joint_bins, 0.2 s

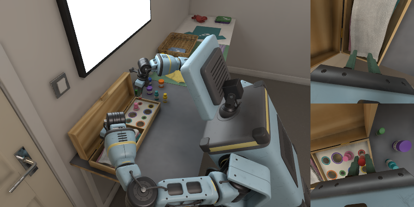R joints 140 32 -95 69 -86 86 -143, 682 -238 112, 21 1 -98, 1 -100 -1, 18. L joints 136 37 -86 89 87 -91 -38, 625 208 116, 25 0 -97, -97 -1 -25, 31. Torso joints 261. Base. Camera 205 697 899, 28 -71 -64, -93 -36 -2

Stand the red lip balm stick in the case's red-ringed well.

126 127 125 129 127 123 131 34 129 128 128 128 128 127 128 71 127 128 128 128
